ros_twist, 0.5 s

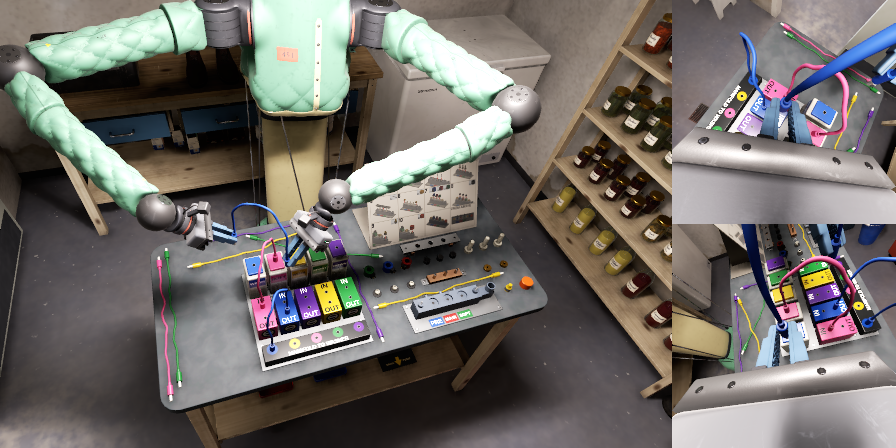R 664 -228 268, -10 76 -64, 99 13 -1, 13. L 744 -77 260, 35 -57 -74, -86 -52 0, 13. Base. Camera 1426 -118 1210, -64 14 -76, 13 99 8

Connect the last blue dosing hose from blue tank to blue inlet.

right_twist: {linear: {x: -0.006, y: 0.074, z: -0.099}, angular: {x: 0.06, y: 0.00, z: -0.35}}
right_gripper: {position: 0.000}
left_twist: {linear: {x: 0.016, y: -0.015, z: -0.150}, angular: {x: -0.05, y: -0.02, z: -0.16}}
left_gripper: {position: 0.000}
cmd_vel: {linear: {x: 0.000, y: 0.000}, angular: {z: 0.000}}
